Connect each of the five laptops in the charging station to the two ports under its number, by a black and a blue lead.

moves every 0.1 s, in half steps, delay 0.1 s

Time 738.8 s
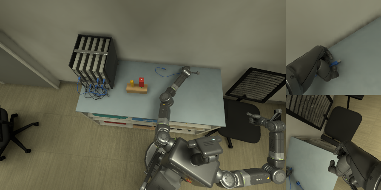C569 R699788321438554557566575502011t518529606i518565608m506544574r490540567l479539560e708773219 L612839434520598496482500402012t517472606i518434607m506456574r490459566l479460559e548791349

hold
L499504497
hold
hold
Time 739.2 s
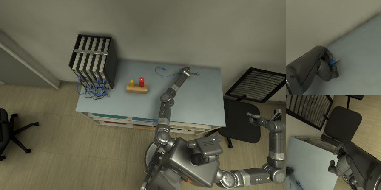C569 R699788321438554558566575502011t518529606i518565608m506544574r490540567l479539560e708773219 L612841434521598496482500402012t517472606i518434607m506456574r490459566l479460559e549791348

Rt499495500i499505500 L498500499t500495500i500505500
L498502499
L499502497
L499502497i500505500
L499504497
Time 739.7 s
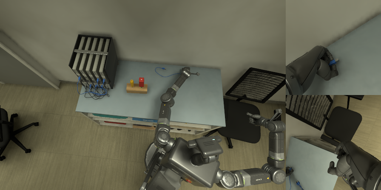C569 R699788321438554558566575502018t517524606i517570608m506544574r490540567l479539560e708773219 L612841434521598496482500402005t517468606i518438608m506457574r490459566l479460559e549791348

Lt500499500i500505500
L497506496t500498500i500505500
Lt500497500i500500501
L496506498t501500500i500501499
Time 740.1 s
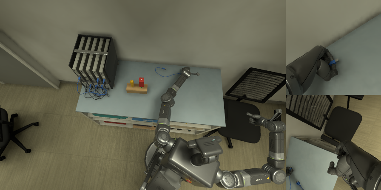C569 R699788321438554558566575502018t517524606i517570608m506544574r490540567l479539560e708773219 L612842434521598497482501402001t517466606i518443608m506457574r490459566l479460559e550791348

Lt501495498i501505497m500500498r500500498l500500499
Lt501491495i502510494m500500497r500500497l500500497
L497502496t501489495i502511494m500500497
L497490496t501489495i502511494m500500497r500500497
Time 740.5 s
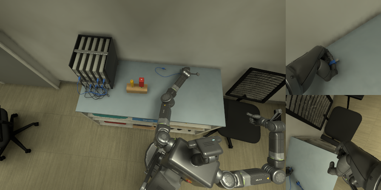C569 R699788321438554558566575502018t517524606i517570608m506544574r490540567l479539560e708773219 L612842434521598497482501402001t518465605i519443607m506456571r490459563l479460557e550791348

L495472497i502512494m500500497r500500497l501499498
L486442501504502497500m500500497l501499498
L473416504507504495500t501489494m500500497r500500497l501499498
L450400509513506489500m500500497l500500498
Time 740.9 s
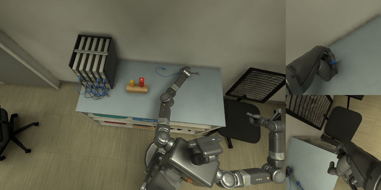C569 R699788321438554558566575501018t517524606i517570608m506544574r490540567l479539560e708773219 L610833434522598498481503402000t517465606i525445608m507456567r490459560l479459554e544790350

L433390512515508485500t502488494m500500497r500499497l500500498e405484513
L419388516517508482500e399480507
L419384516518510483500t503488494m500499498l500499498
L422386515518510483500m500499498r499499498
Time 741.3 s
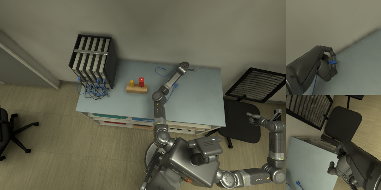C569 R698787321438554558566575502018t517524606i517570608m506544574r490540567l479539560e708773219 L597812438532594508477515404000t516465606i525445608m507456564r490459557l479459552e526787351

L424388514518510483500
L426388515518510483500
L426386515518510483500t504488493i496511492r500499499
L430382512519510481500
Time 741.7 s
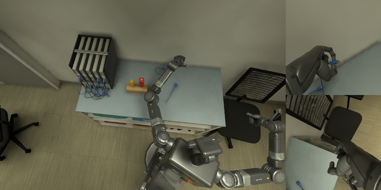C569 R699788321438554557566575501018t517524606i517570608m506544574r490540567l479539560e708773219 L585794441541590515473528408000t517465606i525445608m507455563r490458556l478458551e514783350

L435382511519510481500
L444382507522510480500
L454380505522510480500e482470500
L464376499523512478500e490468502
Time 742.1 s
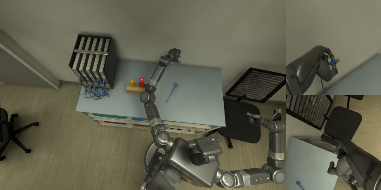C569 R698788321438554557567575501018t517524606i517570608m506544574r490540567l479539560e708773219 L574771443554581524472544414000t518465606i521444608m507455563r490457556l478458551e508778349

L477376497523512478500e501468503
L486378492523512478500
L493382492522510480500
L496388491517508484500
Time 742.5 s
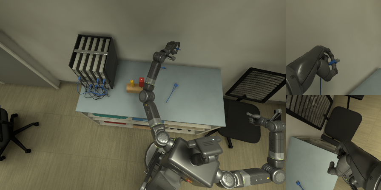C569 R698788321438554557567575501018t517524606i517570608m506544574r490540567l479539560e708773219 L569745443568567531473561426000t518465606i521444608m507455563r490457556l478458551e509772350

L498396492513506489500
L498406495508504493500
L500414496
L499418497
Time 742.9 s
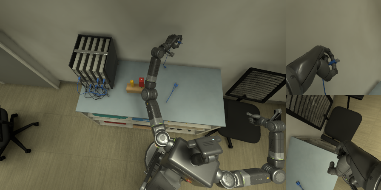C569 R698788321438554557567575501018t517524606i517570608m506544574r490540567l479539560e708773219 L569727443572561532475567430000t518465606i521444608m507455563r490457556l478458551e515762351

L502420496
L510428490
L518438483t503488494i500511493
L530462473
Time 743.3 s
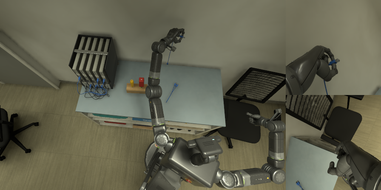C569 R698788321438554558567575501018t517524606i517570608m506544574r490540567l479539560e708773219 L571713441572561532474567430001t519465606i521444608m507455563r490457556l478458551e521750350

L538480466
L545496463
L549498460e489528503
L557500453e489524503
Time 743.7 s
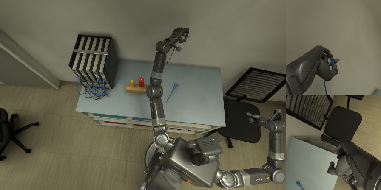C569 R698788321438554557567575501018t517524606i517570608m506544574r490540567l479539560e708773219 L579711435572561533475567430001t520466606i519444608m507455563r490457556l478458551e520754351

L566498445
L578496435
L588496429
L594498426
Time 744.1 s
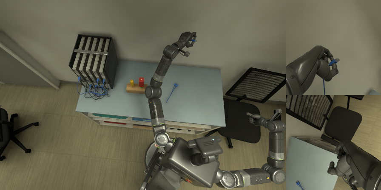C569 R698788321438554557567575502018t517524606i517570608m506544574r490540567l479539560e708773219 L591711426572561533475567430001t520466606i519444608m507455563r490457556l478458551e520758352

L595498424
L595498424
L595496424
L592498425e542492502
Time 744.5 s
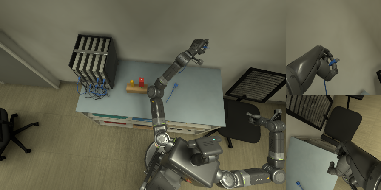C569 R699788321438554557566575501018t517524606i517570608m506544574r490540567l479539560e708773219 L610711412572561533475567430001t520466606i519444608m507455563r490457556l478458551e526759352

L593496423e547488500
L592496425e551490498
L592496425e561488496
L583498433
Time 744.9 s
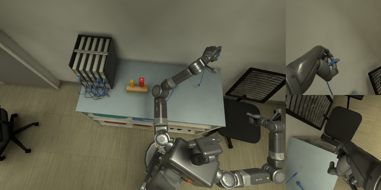C569 R699788321438554557566575501018t517524606i517570608m506544574r490540567l479539560e708773219 L628711398572561533475567430001t520466606i519444608m507455563r490457556l478458551e536756352

L572498441
L560498451
L550498457
L543498462
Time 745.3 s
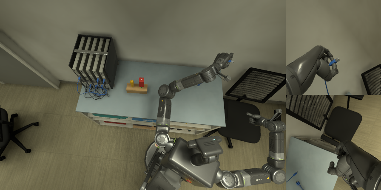C569 R699788321438554558566575501018t517524606i517570608m506544574r490540567l479539560e708773219 L643711386572561533475567430001t520466606i519444608m507455563r490457556l478458551e545755351

L539498464
L534498470
L525498479
L511498488
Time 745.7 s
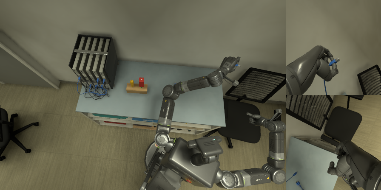C569 R699788321438554558566575502018t517524606i517570608m506544574r490540567l479539560e708773219 L650711381572561533475567430001t520466606i519444608m507455563r490457556l478458551e551754349

Lt500488493
hold
hold
hold
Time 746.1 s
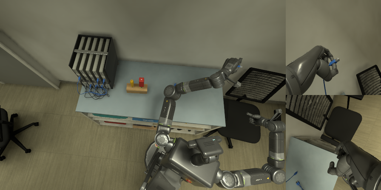C569 R699788321438554558566575502018t517524606i517570608m506544574r490540567l479539560e708773219 L651711380572561533475567430001t519466606i519444608m507455563r490457556l478458551e552753349

hold
hold
R496498498 L496496500
hold
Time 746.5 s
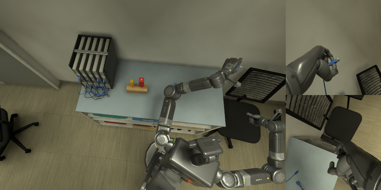C569 R699788321438554558566575502018t517524606i517570608m506544574r490540567l479539560e708773219 L651711380572561533475567430001t519466606i519444608m507455563r490457556l478458551e552753349

hold
L496498500
hold
hold
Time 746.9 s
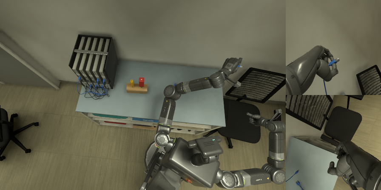C569 R699788321438554558566575502018t517524606i517570608m506544574r490540567l479539560e708773219 L651711380572561533475567430001t519466606i519444608m507455563r490457556l478458551e552753349

hold
hold
hold
hold
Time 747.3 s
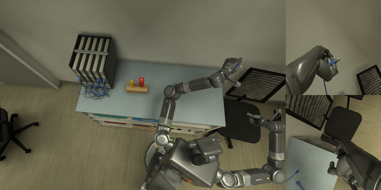C569 R699788321438554558566575502018t517524606i517570608m506544574r490540567l479539560e708773219 L651711380572561533475567430001t519466606i519444608m507455563r490457556l478458551e552753349

R496498500
R494498503502496496500
R491500509504490493500
R487502516507482488500
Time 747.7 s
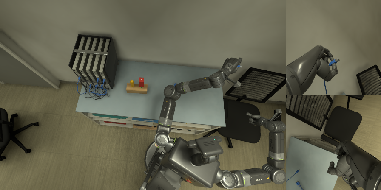C569 R698788321438554557567574503018t517524606i517570608m506544574r490540567l479539560e708773220 L651711380572561533475567430001t519466606i519444608m507455563r490457556l478458551e552753349

R482506522507476483500
R476508528510468478500
R470508534512462473500
R467510537515456467500
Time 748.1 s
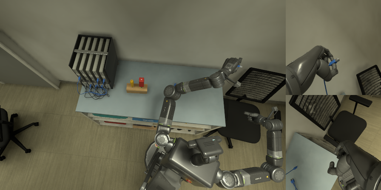C569 R694790326435560547574563522018t517524606i517570608m506544574r490540567l479539560e707774224 L651711380572561533475567430001t519466606i519444608m507455563r490457556l478458551e552753349

R460512540515450463500
R457514543516444457500
R452516547518440453500
R449518548521436448500
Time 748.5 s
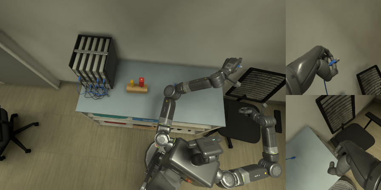C569 R687794334439573531574538555018t517524606i517570608m506544574r490540567l479539560e705776230 L651711380572561533475567430001t519466606i519444608m507455563r490457556l478458551e552753349

R447518549522432446500
R446518550523430440500
R442518553525428436500
R439518554527428433500
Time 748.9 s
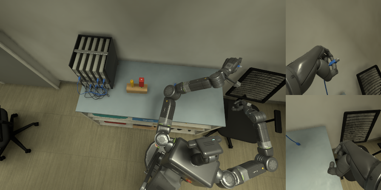C569 R679798342456587520553508584018t517524606i517570608m506544574r490540567l479539560e703778239 L651711380572561533475567430001t519466606i519444608m507455563r490457556l478458551e552753349

R439516551528428431500
R437512550529430429500e478520545
R435508549531430428500e475522546
R434506551531432428500e474522545
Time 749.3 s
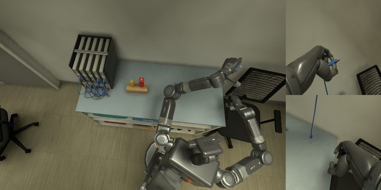C569 R667801354493596525497474597018t517524606i517570608m506544574r490540567l479539560e699781247 L651711380572561533475567430001t519466606i519444608m507455563r490457556l478458551e552754349

R433502548531436428500e473516542
R433498546533440429500e474516540
R433492541534444432500e474516536
R434490539535446435500e475518534
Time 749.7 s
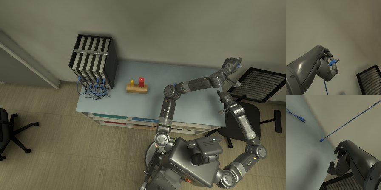C569 R657801363519587545452468582018t517524606i517570608m506544574r490540567l479539560e694784255 L650711380572561533475567430001t519466606i519444608m507455563r490457556l478458551e552753349

R435486536533452438500e474514532 Lt500488493
R437486530533456443500e475514530
R439482524530462448500e477512526
R444484520529468454500e479510523
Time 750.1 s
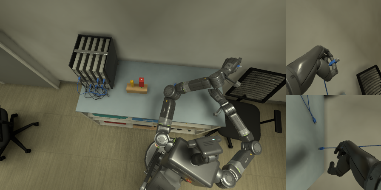C569 R646798371532564570419480555018t517524606i517570608m506544574r490540567l479539560e689787260 L650711380572561533475567430001t519466606i519444608m507455563r490457556l478458551e552753349

R450484517525472461500e482508520
R458486511522476467500e485508515
R466488509519482474500e486508513
R474488506515488481500e490504510
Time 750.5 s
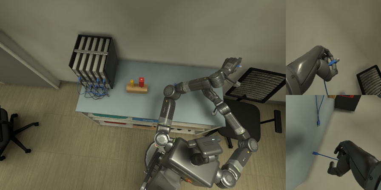C569 R636795375532542585407496536018t517524606i517570608m506544574r490540567l479539560e686788264 L650711380572561533475567430001t519466606i519444608m507455563r490457556l478458551e552753349

R483492502508492489500e494502506
R492494498
hold
R499496497
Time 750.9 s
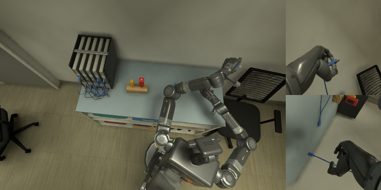C569 R633794376531537588406500533018t517524606i517570608m506544574r490540567l479539560e686789264 L650711380572561533475567430001t519466606i519444608m507455563r490457556l478458551e552753349

hold
hold
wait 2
R502498496
hold
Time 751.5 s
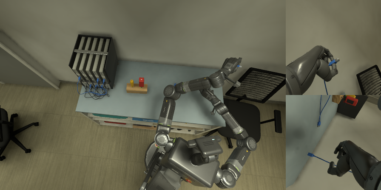C569 R633794376530537588406500533018t517524606i517570608m506544574r490540567l479539560e686789264 L650711380572561533475567430001t518466606i519444608m507455563r490457556l478458551e552753349

hold
hold
hold
R500512504504510500500
R500530513509522500500
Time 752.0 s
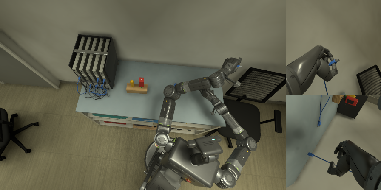C569 R634794376532536587406500535018t517524606i517570608m506544574r490540567l479539560e685790264 L650711380572561533475567430001t518466606i519444608m507455563r490457556l478458551e552753349

R498552526515538501500
R500562534519550503500
R502570539520558504500
R503568538521558502500
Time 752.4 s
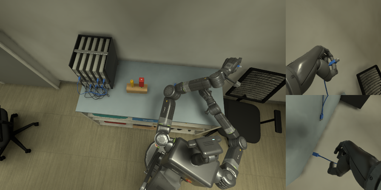C569 R635805382556529578420493560018t517524606i517570608m506544574r490540567l479539560e669810268 L650711380572561533475567430001t518466606i519444608m507455563r490457556l478458551e552753349

R500558530518548500500
R500542521513536500500e423536513
R502520510509520500500e463510510
hold
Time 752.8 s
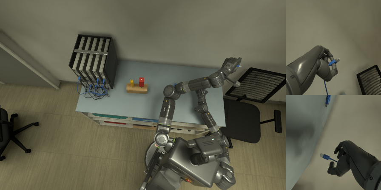C569 R636814386573523564437486577018t517524606i517570608m506544574r490540567l479539560e653819270 L650711380572561533475567430001t518466606i519444608m507455563r490457556l478458551e552753349

hold
hold
hold
hold
R501498498
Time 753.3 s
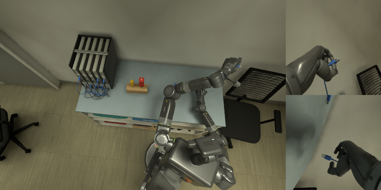C569 R636814386574522564438486577018t517524606i517570608m506544574r490540567l479539560e653819270 L650711380572561533475567430001t518466606i519444608m507455563r490457556l478458551e552753349

hold
hold
hold
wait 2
R509496505498500499500e512482507
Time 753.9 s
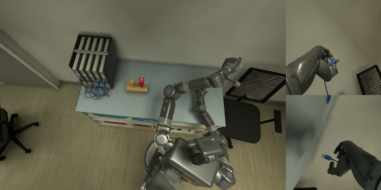C569 R636814387574522564438486577018t517524606i517570608m506544574r490540567l479539560e653819270 L650711380572561533475567430001t518466606i519444608m507455563r490457556l478458551e552753349

R518494512496500500500e524466515
R526492514494500499500
R523494512494500499500
R514494508
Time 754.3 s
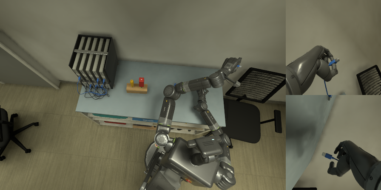C569 R640814390574524563438489578018t517524606i517570608m506544574r490540567l479539560e657814273 L650712380572561533475567430001t518466606i519444608m507455563r490457556l478458551e552753349

R507494504
hold
hold
Lt500488493
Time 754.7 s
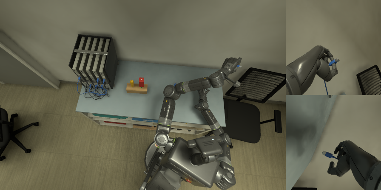C569 R641814390574524563438490578018t517524606i517570608m506544574r490540567l479539560e657813273 L650711380572561533475567430001t518466606i519444608m507455563r490457556l478458551e552753349

hold
hold
hold
hold
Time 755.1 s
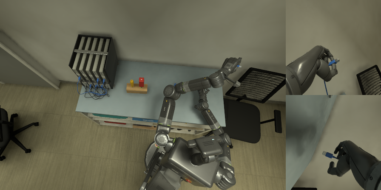C569 R641814390574524563438490578018t517524606i517570608m506544574r490540567l479539560e657813273 L650711380572561533475567430001t518465606i519444608m507455563r490457556l478458551e552753349

hold
Rt500503500i500497500
Rt501505500i501495500
hold
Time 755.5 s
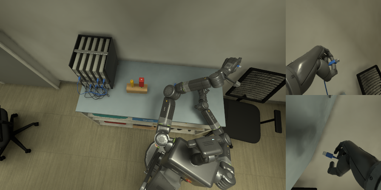C569 R641814390574524563438490578015t517526606i517568608m506544574r490540567l479539560e657813273 L650711380572561533475567430001t517465606i519444608m507455563r490457556l478458551e552753349

Ri501495500
Ri500495500
Rt500501500i500495500
Rt500502500i500495500
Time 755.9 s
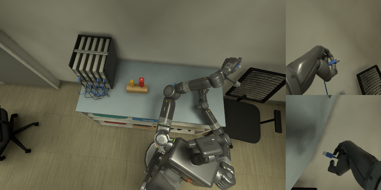C569 R641814390574524563438490578009t518529606i518562608m506543574r490540567l479539560e657813273 L650711380572561533475567430001t517465606i519444608m507455563r490457556l478458551e552753349

Rt500503500i501495500
Rt500504500i501495500
Rt500504500i501495500
Rt500504500i500495500
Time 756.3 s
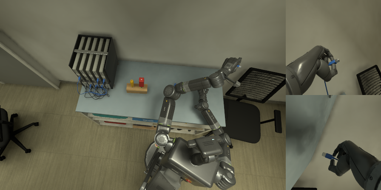C569 R641814390574524563438490578002t518533607i519556608m506543574r490540567l479539560e657813273 L650711380572561533475567430001t517465606i519444608m507455563r490457556l478458551e552753349

Rt500503500i500495500
Rt500503500
Rt500500499i500498499r500500499
Rt500505497i501494496m500500499r500500498l500500498
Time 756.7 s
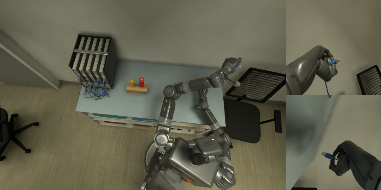C569 R641814390574524563438490578000t517535607i519554609m506543574r490540567l479539560e657813273 L650711380572561533475567430001t517465606i519444608m507455563r490457556l478458551e552753349

Rt501509495i502490494m500500497r500500497l501500497
Rt501511494i502489493r500500497
Rm500500497r500500497l501501497
Rt501511495i501490494m500500497r500500497
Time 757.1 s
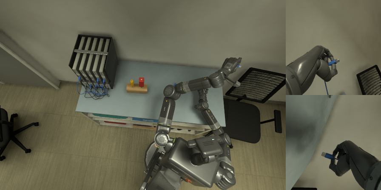C569 R641814390574524563438490578000t518536605i520552607m506543571r490540563l479539557e657813273 L650711380572561533475567430001t517465606i519444608m507455563r490457556l478458551e552753349

Rm500500497r500500497l500500498
Ri501489493m500500497r500500497l500500498
Rt502511494m500500497r500500497l500500498
Rm500500497l500501498
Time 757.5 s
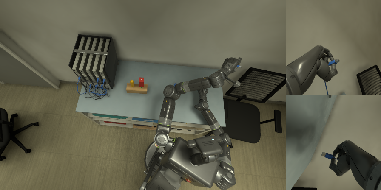C569 R641814390574524563438490578000t518536606i520552608m506544567r491540559l479540554e657813273 L650711380572561533475567430001t517465606i519444608m507455563r490457556l478458551e552753349

Rm500500497r499501498l500501498
hold
hold
Rm500501499r500501499l500501499
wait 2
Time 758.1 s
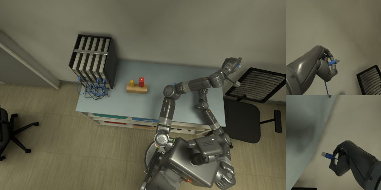C569 R641814390574524563438490578000t518536606i520552608m506545563r490542556l478542551e657813273 L650711380572561533475567430001t517465606i519444608m507455563r490457556l478458551e552753349

Rm500501499r500501499
hold
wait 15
Lt503488494
hold
